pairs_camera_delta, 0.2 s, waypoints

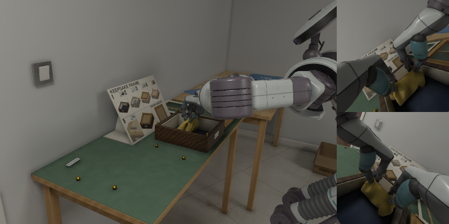R 151 1 1500, -38 86 34, -91 -41 2, 0, tips 22 45 154, 31 63 155, 5 59 151. L 105 26 1422, -25 77 58, 62 59 -51, 0, tips 23 -44 154, 30 -64 155, 4 -60 154. Base. Camera 637, 3 -94 -34

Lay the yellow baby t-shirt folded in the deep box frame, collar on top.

R: position x=+4 y=+4 z=-1 rotation rx=-0.5 ry=+0.2 rz=-0.7 thumb thumb_x=+5 thumb_y=+45 thumb_z=-23 index index_x=-3 index_y=-33 index_z=-16 middle middle_x=+1 middle_y=-6 middle_z=-4 | L: position x=+4 y=+4 z=-2 rotation rx=-0.5 ry=+0.2 rz=-0.7 thumb thumb_x=+5 thumb_y=-48 thumb_z=-24 index index_x=-2 index_y=+32 index_z=-17 middle middle_x=+4 middle_y=+14 middle_z=-8 | base forward=+0 left=+0 turn_left=+0.0
